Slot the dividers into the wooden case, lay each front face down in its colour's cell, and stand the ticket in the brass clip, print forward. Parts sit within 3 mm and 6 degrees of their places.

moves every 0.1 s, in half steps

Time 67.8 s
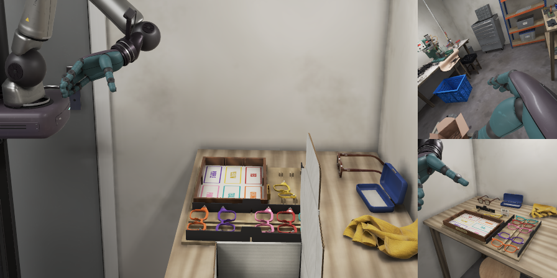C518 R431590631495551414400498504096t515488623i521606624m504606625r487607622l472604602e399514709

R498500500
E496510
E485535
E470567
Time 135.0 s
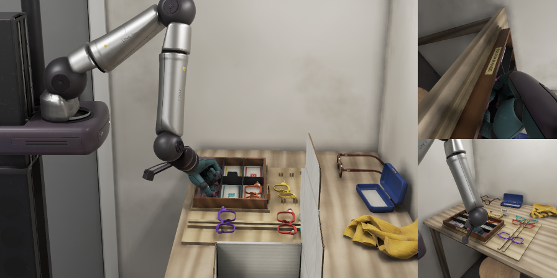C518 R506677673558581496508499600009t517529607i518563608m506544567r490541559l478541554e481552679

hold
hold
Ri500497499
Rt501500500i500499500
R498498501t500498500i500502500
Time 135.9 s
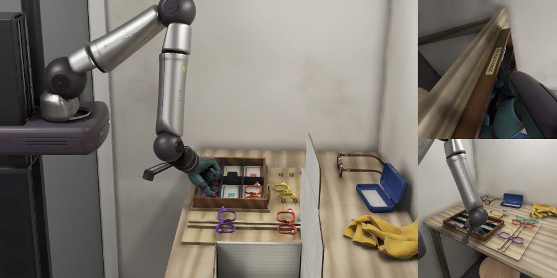C518 R506677674558581496508499600017t517524607i517569608m506544567r490541559l478541554e481552679

Rm500500502r500500502l500500501
R499486498i500501500m500500504l500500502
R499464498m500500505l500500503
R507440489m500500505r500500502l500500502
R523424474r500500502l500500502
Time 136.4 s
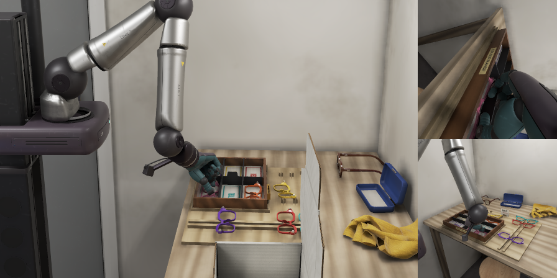C518 R506672673558581496508499600017t517525607i517570608m506544572r490541562l478541556e478547680

R547426449r500500502
R569442426m500500501r500500502
R583464411r500500502l500499501e507510477
R591480404
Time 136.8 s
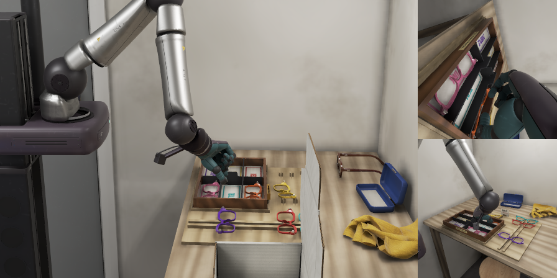C518 R516662663558581496508499600017t517525607i517570608m506543574r490541564l478540558e474542678

R592490401r500499501
R594496401r500499501l501500501
R592500401l501500501
R592506401502500499500
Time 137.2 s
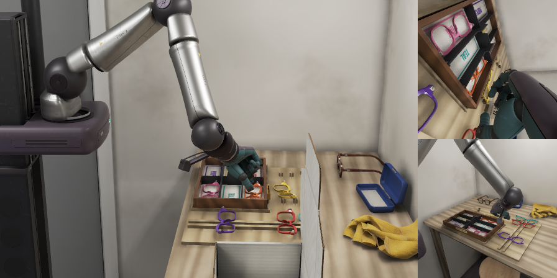C518 R532661646558581496508499600017t517525607i517570608m506543574r490540565l478540559e479550671

R588510407l500499501
R580516414
R567522428499498498500
R555528443
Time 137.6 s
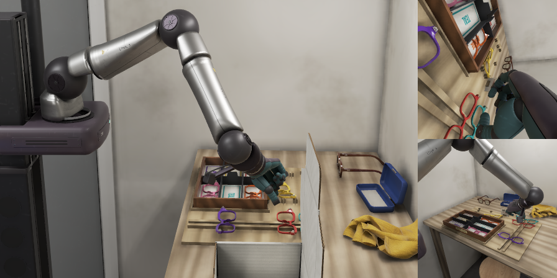C518 R547664631558582498507498600017t517525607i517570608m506543574r490540566l478539560e483562661

R540532460
R523532474
R510524486
R505514494
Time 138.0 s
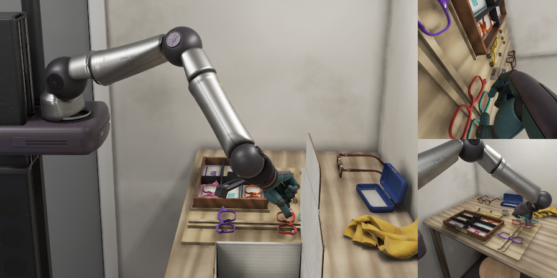C518 R552669625558581498507498600017t517525607i517570608m506543574r490540566l478539560e485571656

hold
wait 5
R499498503
hold
hold
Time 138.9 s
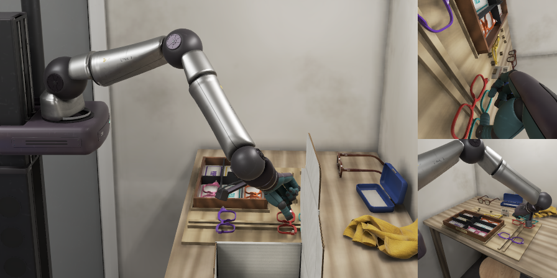C518 R553670625558581497507498600017t517525607i517570608m506543574r490540566l478539560e485572656

R499516503501500497500
R499532503503498497500
R497540503
R498536501t501505500i500495500
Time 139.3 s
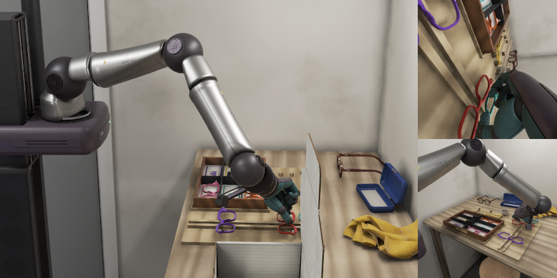C518 R553674625559580499506497600017t517525607i517570608m506543574r490540566l478539560e486575654

R498522501
R498512501i501494500
Ri501494500
Ri501494500
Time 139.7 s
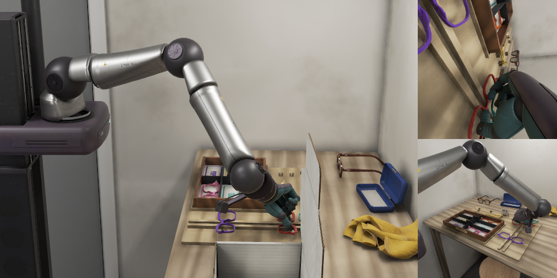C518 R553677625560580499506497600009t517529606i518564608m506543574r490540566l478539560e486577653

R498502501t501501500i501494500
Rt500499499i500498498l501500499
Rt500502498i500497497m500500498r500500498l501501498
Rt501505497i501495496m500500497r500500497l501500497
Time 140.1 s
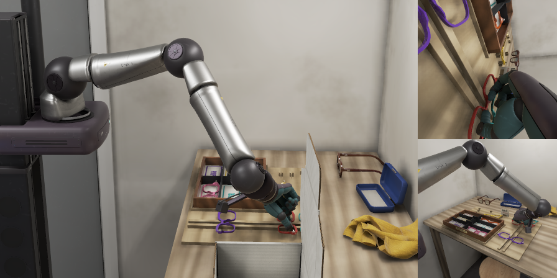C518 R553677626560580499506497600009t517529606i518563608m506544573r490540565l479539559e486577653

R497492499t501505498m500500497l501500497
R498474501i501493497m500500497r500500497l501500497
R495450512i501492497m500500497r500500497
R493428530t499502499i501494498m500500497l500500498
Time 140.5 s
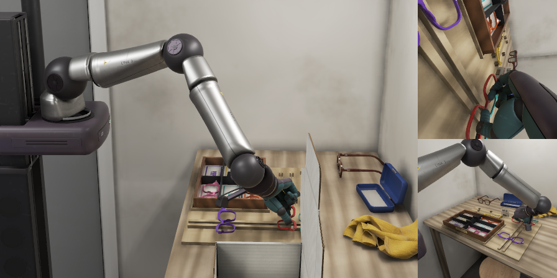C518 R552672626560580499506497600009t518530606i518563608m506544569r490540561l479539555e486575654

R487426557t499501499i501496499m500500497r500500497l500500498
R482438590m500500497r500501498l500501498
R479456612m500501498l500501499
R477472625r499502500
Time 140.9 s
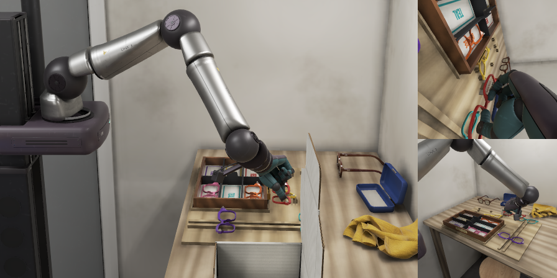C518 R550662641560580499506497600009t518530606i518563608m506544566r490541559l479540553e484561665

R474482628
R474490630
R474494630
R474498630501502502500
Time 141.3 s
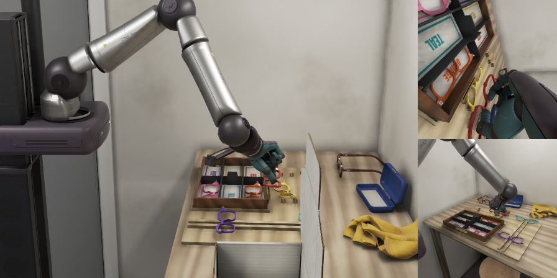C518 R546661663560580499506497600009t518530606i518563608m506545566r490542559l479540554e481552678

R474500630
R474502630
R474502628
R475504626
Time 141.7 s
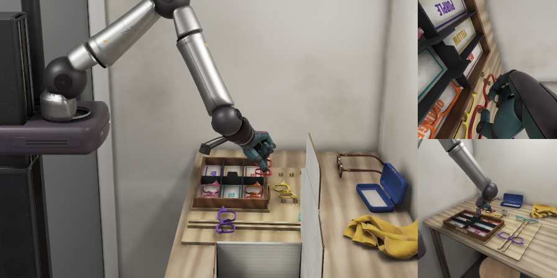C518 R542661685559581498507497600009t518530606i518563608m506545566r490542559l479540554e477546689

R475508619
R478510610
R480512595e487498552
R483514579e491504545
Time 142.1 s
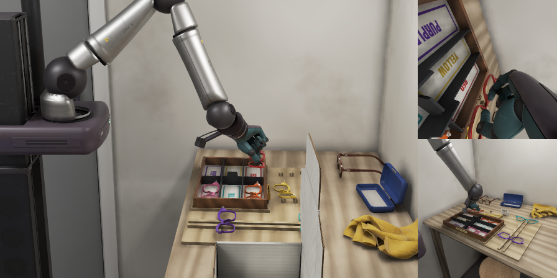C518 R539663704559581498507497600009t518530606i518563608m506545566r490542559l479540554e474543698

R485518559
R489520539
R494518521
R497510509
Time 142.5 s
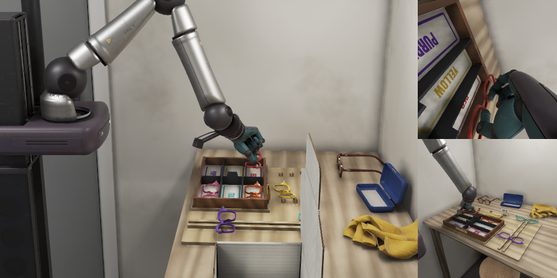C518 R537667710559581498507497600009t518530606i518563608m506545566r490542559l479540554e473545703

R499504503
hold
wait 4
R499498496
R498498494
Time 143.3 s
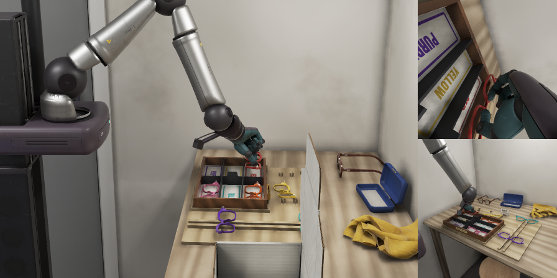C518 R537667711559581498507497600009t518530606i518563608m506545566r490542559l479540554e474545703

hold
hold
hold
R500510500499498496500
R500522500500496494500
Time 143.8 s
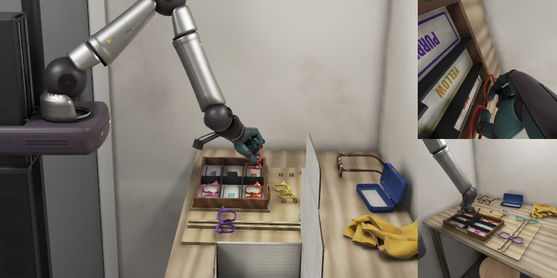C518 R538667710559580498507497600009t518530606i518563608m506545566r490542559l479540554e474546703

R500532500501496491500
R499536498501496491500
R499534498
R497530499
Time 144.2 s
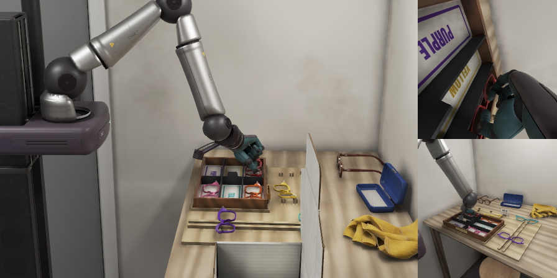C518 R538673710563578500504496600009t518530606i518563608m506545566r490542559l479540554e478551703

R497524499
R497516499
R497510499
hold
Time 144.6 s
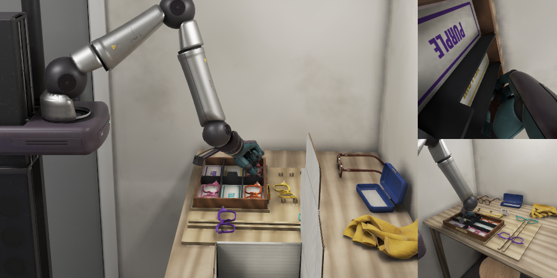C518 R538677711563578500504496600009t518530606i518563608m506545566r490542559l479540554e480554703

hold
Rt499500499m500500501
Rt499500500i500499500m500500501
R499498498t500499500i500501500m500500499
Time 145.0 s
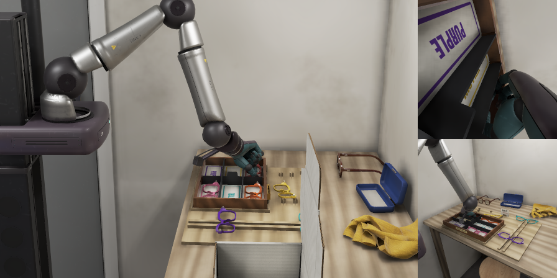C518 R538677711563578500504496600010t517529606i518563608m506544567r490542559l479540554e480555703

Rt500497501i500504500m500500499
Rt500495500i499506500
Rt500496500i499506500m500500502r500500501l500500501
hold
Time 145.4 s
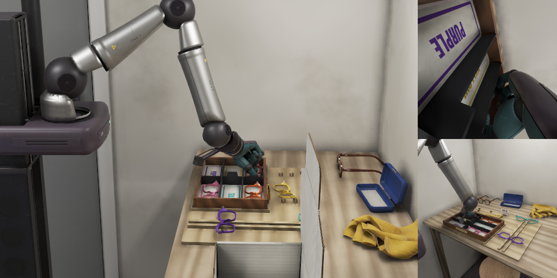C518 R538677711563578500504496600017t517525606i517569608m506544567r490542560l478540554e480554703

Rm500499504r500499503l500500502
R497494499m500499505r500498503l500500503
R497478499m500499505r500499505
R499456496i500500499m500500504r500499503
R507434483498498501500r500500502l500500502
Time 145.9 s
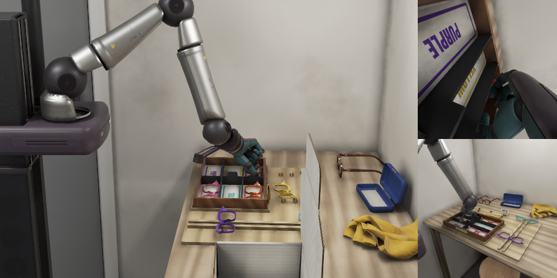C518 R538674710563577500504496600017t517524606i517570608m506543573r490540564l478540557e478552703

R518424465497496503500r500500501
R537436438494492506500m500500501r500500501
R551456415492490507500l501499501
R558480400488488510500
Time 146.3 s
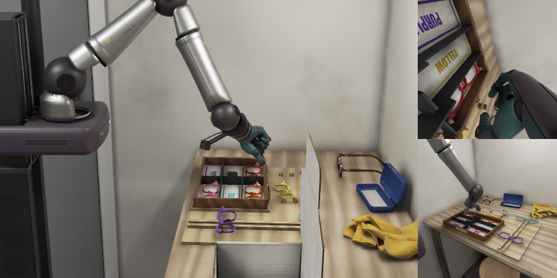C518 R543663702561579500500499600017t517524606i517570607m506543574r490540566l478540559e475546698

R558494398488486510500
R553508408488488510500
R547518418492490507500
R536528436493492504500
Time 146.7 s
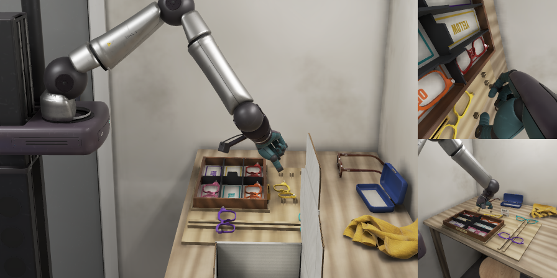C518 R553664686557582499493506600017t517524606i517570607m506543574r490540566l479539559e480552692

R527534452495494504500
R516534470
R507530483
R502520493
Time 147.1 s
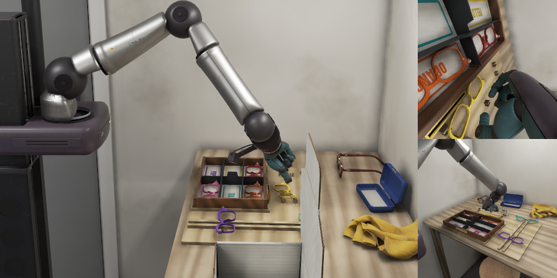C518 R556670680555583499490508599017t517524606i517570607m506543574r490540566l479539559e485559689

hold
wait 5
R498498501
hold
hold
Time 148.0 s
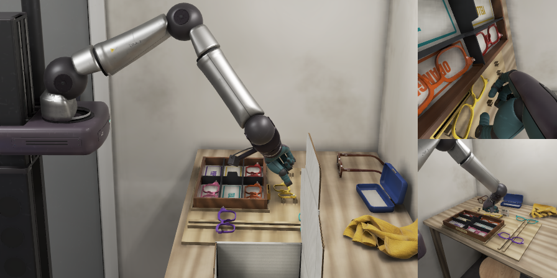C518 R557671680555583499490508599017t517524606i517570607m506543574r490540566l479539559e485560689

R498518501501500497500
R500536500501500496500
R500544500
R499536498t500505500i500495500
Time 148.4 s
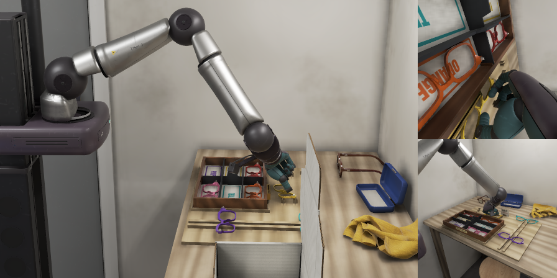C518 R557677680557582499490508599017t517524606i517570607m506543574r490540566l479539559e486563688

R497522499
R497512499
Ri500495500
Rt500497500i501495500
